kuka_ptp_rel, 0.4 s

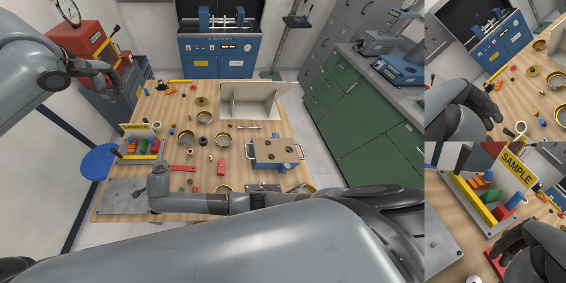R joints 16 -1 -72 86 -19 -76 70, 394 169 925, -1 1 -100, 98 19 -1, 45, tips 16 16 124, 26 78 124, 6 78 125, -13 40 66. L joints 38 74 -21 129 67 -80 41, 547 215 1286, 1 0 -100, -97 26 -1, 26, tips 16 -25 124, 25 -68 124, 6 -68 125, -13 -40 67. Torso joints 841. Base. Head -11 57. Camera 120 -15 1583, 54 -11 -84, -20 -98 0

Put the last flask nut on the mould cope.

R: PTP_REL {A1 -0.07, A2 -0.06, A3 -0.10, A4 -1.57, A5 -0.20, A6 1.46, A7 0.63}
R: GRIP(45.7)
L: PTP_REL {A1 0.35, A2 -0.22, A3 -0.32, A4 -0.10, A5 -0.15, A6 -0.17, A7 0.10}
L: GRIP(26.4)
